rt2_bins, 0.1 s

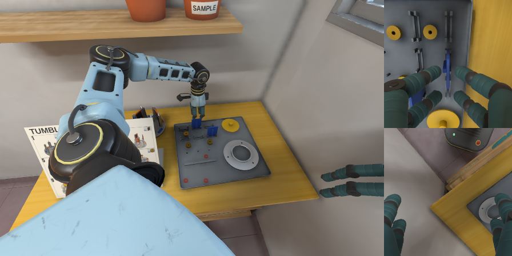R 402 -98 1161, 0 0 -100, -29 96 0, 112, tips 19 -66 131, 19 66 131, -19 66 131, -19 -66 131. L 469 450 936, 0 0 -100, 52 85 0, 15, tips 19 16 131, 19 -16 131, -19 -15 131, -19 16 131. Base. Head 49 50. Camera 104 60 1468, 42 49 -77, 76 -65 0

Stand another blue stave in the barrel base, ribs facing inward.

0 128 128 128 128 128 128 0 128 128 128 128 128 128 128 128 128 128 128 128 128 128 123 128 128 128 220 128 128 128 128 128 128 128 128 128 128 128 128 128 128 128 128 128
